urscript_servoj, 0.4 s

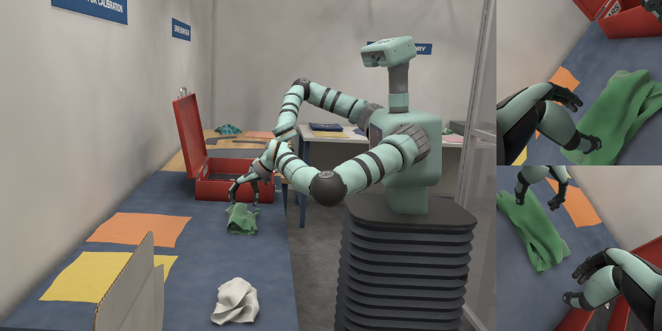R joints 112 48 -107 114 -134 60 -109, 486 -56 99, -8 -2 -100, 96 27 -8, 24, tips 13 21 104, 18 58 105, 3 58 105. L joints 62 48 -53 110 68 -94 87, 534 116 79, 3 0 -100, -98 17 -3, 54, tips 12 -6 105, 18 -73 105, 3 -73 105. Torso joints 249. Base. Camera 457 1514 528, 5 -97 -23, -100 -6 4
servoj([1.9483, 0.8462, -1.8745, 1.9828, -2.3316, 1.0445, -1.8952]) # right
rq_move(179) # right
set_thumb([0.013, 0.021, 0.104]) # right
set_index([0.018, 0.058, 0.105]) # right
set_middle([0.003, 0.058, 0.105]) # right
servoj([1.0817, 0.8398, -0.9191, 1.9259, 1.1904, -1.6390, 1.5259]) # left
rq_move(83) # left
set_thumb([0.012, -0.006, 0.105]) # left
set_index([0.018, -0.073, 0.105]) # left
set_middle([0.003, -0.073, 0.105]) # left
set_torso([0.249])
set_base([0.000, 0.000, 0.0000])

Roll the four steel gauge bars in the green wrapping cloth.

rq_move(178) # right
set_index([0.018, 0.057, 0.105]) # right
set_middle([0.004, 0.057, 0.105]) # right
servoj([1.1245, 0.7743, -0.9512, 1.9009, 1.2264, -1.7658, 1.6857]) # left
rq_move(79) # left
set_index([0.018, -0.074, 0.105]) # left
set_middle([0.004, -0.073, 0.105]) # left
